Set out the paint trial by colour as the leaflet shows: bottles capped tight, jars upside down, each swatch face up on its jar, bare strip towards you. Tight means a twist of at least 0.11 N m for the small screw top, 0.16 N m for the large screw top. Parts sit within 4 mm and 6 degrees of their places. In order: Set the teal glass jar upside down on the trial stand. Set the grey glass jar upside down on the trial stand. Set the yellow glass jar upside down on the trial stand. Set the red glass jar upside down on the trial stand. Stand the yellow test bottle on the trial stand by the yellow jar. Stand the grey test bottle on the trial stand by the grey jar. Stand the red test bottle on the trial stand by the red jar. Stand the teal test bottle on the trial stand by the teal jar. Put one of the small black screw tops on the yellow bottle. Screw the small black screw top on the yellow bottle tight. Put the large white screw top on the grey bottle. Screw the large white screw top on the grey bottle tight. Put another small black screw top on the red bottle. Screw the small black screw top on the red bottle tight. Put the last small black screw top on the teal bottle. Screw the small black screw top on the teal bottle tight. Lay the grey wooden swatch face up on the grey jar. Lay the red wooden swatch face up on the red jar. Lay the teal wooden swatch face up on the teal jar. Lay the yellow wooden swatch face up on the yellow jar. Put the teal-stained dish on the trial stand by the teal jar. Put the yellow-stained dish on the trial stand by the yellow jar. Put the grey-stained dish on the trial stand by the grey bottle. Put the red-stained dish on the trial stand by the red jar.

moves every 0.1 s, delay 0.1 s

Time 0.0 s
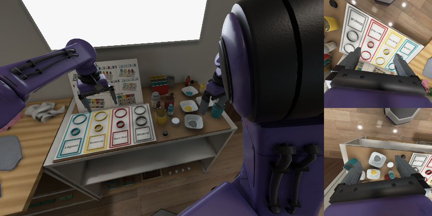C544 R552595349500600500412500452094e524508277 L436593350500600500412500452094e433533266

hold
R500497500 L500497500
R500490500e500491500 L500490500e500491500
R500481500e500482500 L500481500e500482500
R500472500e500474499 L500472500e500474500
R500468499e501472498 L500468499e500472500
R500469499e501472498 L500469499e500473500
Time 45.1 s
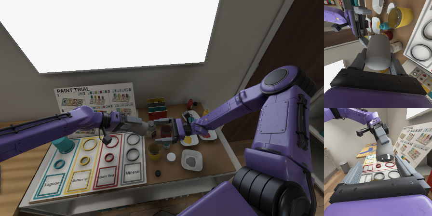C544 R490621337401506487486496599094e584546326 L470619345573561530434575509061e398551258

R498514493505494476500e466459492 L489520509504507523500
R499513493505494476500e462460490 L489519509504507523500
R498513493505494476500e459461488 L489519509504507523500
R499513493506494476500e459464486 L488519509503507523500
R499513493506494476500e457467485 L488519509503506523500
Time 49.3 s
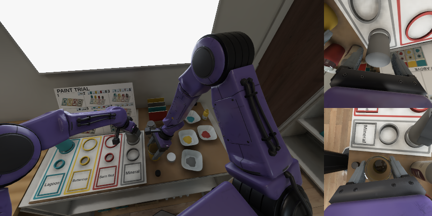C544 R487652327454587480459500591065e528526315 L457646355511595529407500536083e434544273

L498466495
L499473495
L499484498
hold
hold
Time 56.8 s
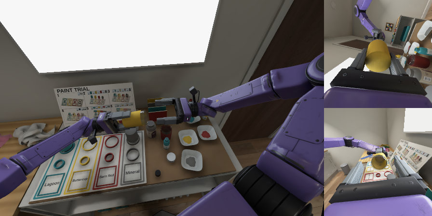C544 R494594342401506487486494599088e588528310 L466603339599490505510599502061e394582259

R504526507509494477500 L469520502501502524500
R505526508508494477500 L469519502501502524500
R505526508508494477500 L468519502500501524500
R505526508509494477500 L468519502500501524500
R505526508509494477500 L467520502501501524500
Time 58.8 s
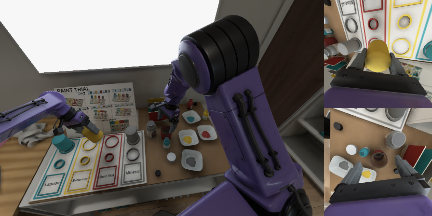C544 R505635357490599496440497580094e517520301 L409635343528596500405528509061e402556264

R505510505505497489500e485509497 L464518502501501524500
Re492505498 L466520502501501522500
L475524501500501516500
L486524501500501509500
L495518500500500504500
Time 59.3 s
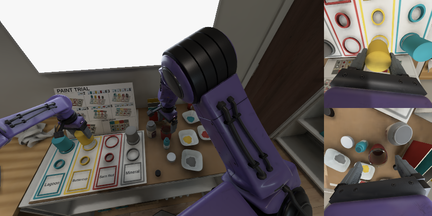C544 R505637359500600500437500578094e513522300 L396643343501600500401501511061e406557267

L500509500
hold
hold
hold
R500500500
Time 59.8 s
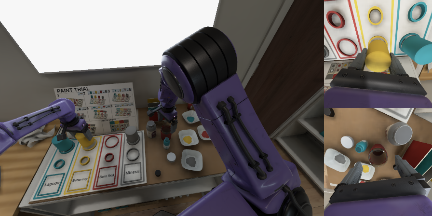C544 R505637359500600500437500578094e513522300 L396646343500600500401500511061e406558267

hold
hold
R500500501
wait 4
L500504500
L500508501
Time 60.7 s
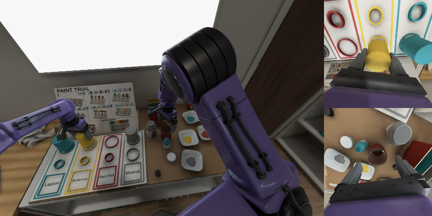C544 R505637359500600500437500578094e513523300 L396646343500600500401500510061e406558267

L500510501
L500509501
L500506500
hold
hold
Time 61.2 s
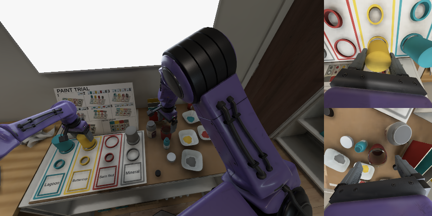C544 R505637359500600500437500578094e513523300 L396649344500600500401500510061e407560268

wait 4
L500498500
hold
hold
hold
R500510499e503503508 L501501499
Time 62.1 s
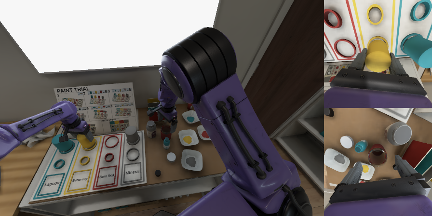C544 R505637359500600500437500578094e513523300 L396649344500600500401500510061e407560268

R500520498e505506515 L501503499
R500531498e504512520
R501534499e500516520 L500502500500500500522
R501533499e497518518
R500528500e496516515
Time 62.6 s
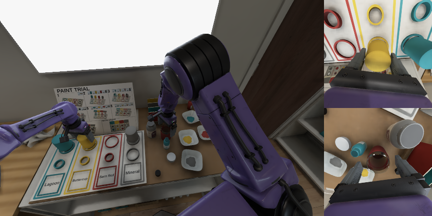C544 R505648358500600500437500578094e514527307 L396650344500600500401500510083e407560268

R500518500e498511510
R500509500500500500500e499506505
Re500502502
hold
hold
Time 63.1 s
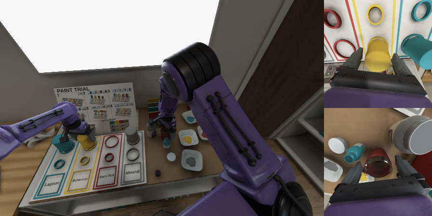C544 R505653358500600500437500578094e513530310 L396650344500600500401500510083e407561268

R500500500500500500462
hold
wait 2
R500500499
hold
R500500499500500500490 L500495500
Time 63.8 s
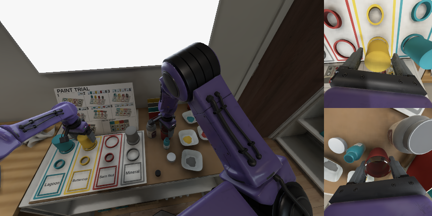C544 R505653358500600500437500578063e513530309 L396650344500600500401500510083e407561268

L500487500
L500476500
L500468500
L500466500
L500471500
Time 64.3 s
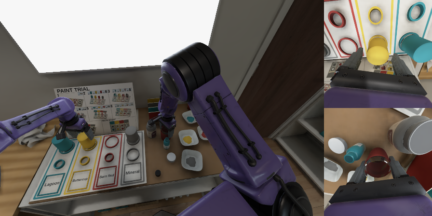C544 R505653358500600500437500578063e513530309 L396641344500600500401500511083e407555266

L500480500
hold
hold
hold
hold
hold
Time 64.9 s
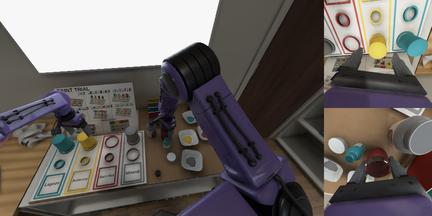C544 R505653358500600500437500578063e513530309 L396636344500600500401500510083e407553266

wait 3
R500487500 L511498498500500493500
R500473500 L522495497500499487500
R500455500e511474479 L532492496499498480500
R500443499e517469475 L536490495499498478500
R500436499e519467471 L537490496499498477500
R499435499499501502500 L538489496500498476509
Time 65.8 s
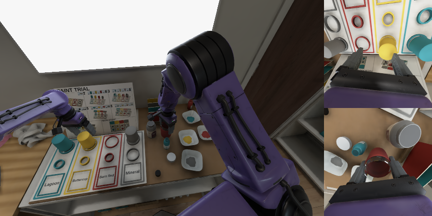C544 R505639358500600500437500578063e518520301 L406634343521598500403521509083e403554264

R495445496497502507500 L538489497499498476500
R492458493494504514500 L537489496499498476500
R489474491493506519500 L537488496499498476500
R488485490492507521500 L537487496499498477500
R487493490492507522500 L537487497499498476500
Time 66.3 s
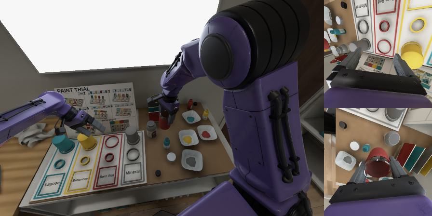C544 R503620356484599495442495581063e532512298 L422629342553585500415553506092e399558261

R487496489491507522500 L537487497500498476500
R487497489491507522500 L536487496500498476500
R487496489491507522500 L536487496500498476500e489518494
R488496490492507522500 L535486496499498476500e490520494
R488496490492507522500 L535486497499498476500
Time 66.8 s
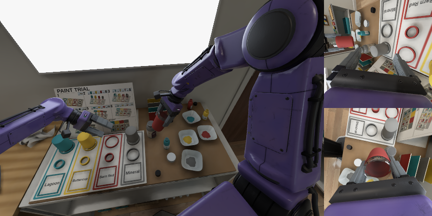C544 R497618351454587486453489588063e550512305 L437624340578563502437578503092e395564259

R488496490492507522500 L534485497499498477500
R488496490492507522500 L535486496499498477500
R489495490492507522500 L534486496499498477500
R489495490491507522500 L534486496499498476500
R489495491491507522500 L533485497499498476500
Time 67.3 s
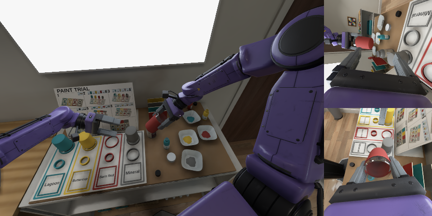C544 R492616347427567483466487593063e570520312 L451618339594534504466594501092e393572258

R489495491491507522500e541532514 L532485497499498476500
R490495491492507522500e539535513 L528486497500498479500
R491494491492507522500 L524488497500498482500
R491494491492507522500 L515492498500499488500
R491493492492507522500 L508496499
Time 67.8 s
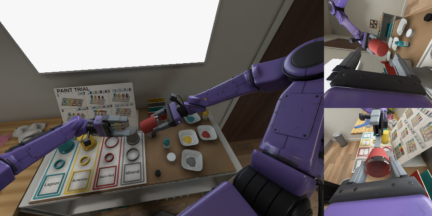C544 R488615343409538484479491597063e586535318 L464612338600504506496600500092e393581258

R491494491492507522500
R491494492492507522500
R493495492493506520500
R495495494494505517500
R497496496496504511500
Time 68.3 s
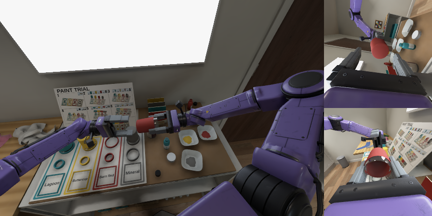C544 R484612340401507491491498600063e597554320 L465612338600500507500600500092e393581258

hold
hold
hold
hold
hold
L510499500
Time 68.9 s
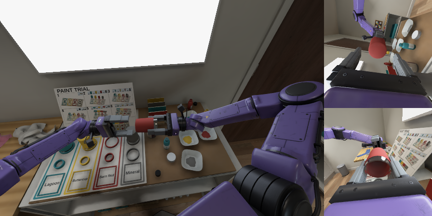C544 R484612340400500494494500600063e599557320 L465612338600500506500600500092e393581258

L520499501
L530499501
L534499502
L533499502
L529499501
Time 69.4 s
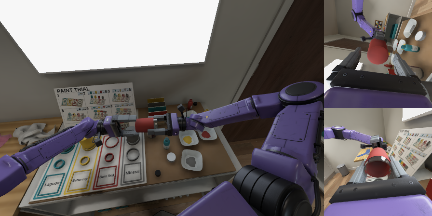C544 R484612340400500493493500600063e598557320 L476611339600500506500600500092e396581261

L519500500
hold
hold
hold
hold
L500500500500500500464
